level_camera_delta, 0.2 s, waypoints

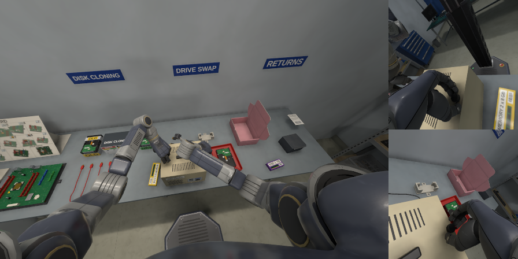R 42 684 352, 0 100 -1, 74 0 67, 26, tips 15 28 124, 23 70 126, 6 67 125, -10 41 64, -22 40 58. L -177 684 321, 0 100 0, -72 0 69, 23, tips 15 -28 124, 24 -66 125, 5 -66 125, -10 -41 59, -22 -41 53. Base. Head -10 52. Camera 1679, 0 79 61, 100 0 0

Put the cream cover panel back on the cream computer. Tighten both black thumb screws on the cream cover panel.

R498500498501456501499t500500500i500497499m500500499r500500501l501500502 L501500499500457500501t500500500i500500500r500500503l500500501
